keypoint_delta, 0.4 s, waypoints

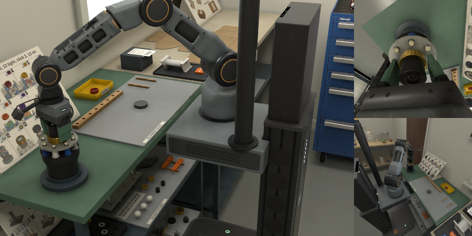R -364 643 1133, 0 100 0, -78 0 63, 62. Base. Camera 1626, -1 47 88, 100 3 0

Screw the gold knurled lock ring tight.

R500501500510501496490501504 B500500500
